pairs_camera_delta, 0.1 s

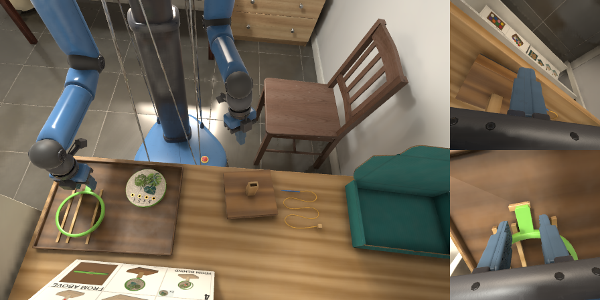R -459 113 823, -7 46 89, 100 7 4, 38. L 54 -36 862, 7 65 76, 86 -43 28, 0. Base. Camera 857, 6 -46 -89

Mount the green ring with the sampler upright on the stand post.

R: position x=-1 y=+9 z=+15 | L: position x=+0 y=+0 z=+0 grip=+1 | base forward=+0 left=+0 turn_left=+0.0
